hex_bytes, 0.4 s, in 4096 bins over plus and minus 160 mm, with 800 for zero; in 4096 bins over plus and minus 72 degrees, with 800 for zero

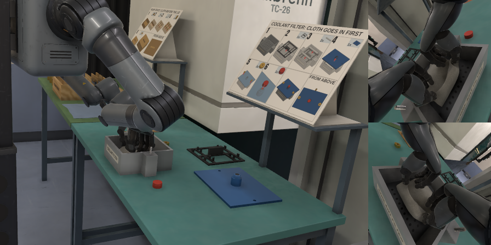R -120 507 1316, -4 100 -5, 60 6 80, 18, tips 17 30 123, 25 65 125, 6 64 124, -14 62 121. L -160 506 1400, -6 100 0, -100 -6 -2, 18, tips 17 -29 124, 25 -63 124, 6 -64 124, -14 -64 121. Base. Camera 1366, 3 28 96, 99 -10 0

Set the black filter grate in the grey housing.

7D78446FE800800800D1B7FC8118027FF7EC8018008008008008008007D27BE6FD800800800D178007E87F280280D7F7800800800800800800800800800
